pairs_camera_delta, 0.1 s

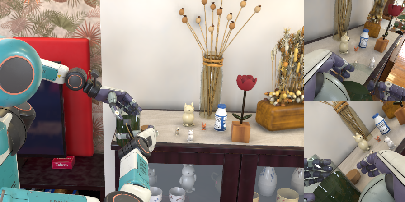R -59 106 1281, -51 -8 86, 86 -15 49, 93, tips 15 -15 119, 21 109 116, 4 111 120, -13 111 117, -28 107 95. L -81 44 1307, 55 80 -24, -65 23 -72, 79, tips 15 -3 123, 21 -99 120, 4 -94 123, -13 -94 120, -28 -93 103. Camera 579, 2 -95 -32

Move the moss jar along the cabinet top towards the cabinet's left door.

R: position x=+0 y=+0 z=+0 thumb thumb_x=+0 thumb_y=+0 thumb_z=+0 index index_x=+0 index_y=+1 index_z=+1 middle middle_x=+0 middle_y=+0 middle_z=+0 ring ring_x=+0 ring_y=+0 ring_z=+0 | L: position x=+0 y=-1 z=+0 rotation rx=+0.0 ry=+0.0 rz=+0.1 grip=-15 thumb thumb_x=+3 thumb_y=-46 thumb_z=-10 index index_x=-1 index_y=+21 index_z=+3 middle middle_x=+0 middle_y=+17 middle_z=-1 ring ring_x=+1 ring_y=+7 ring_z=+1 little little_x=+0 little_y=+0 little_z=+0
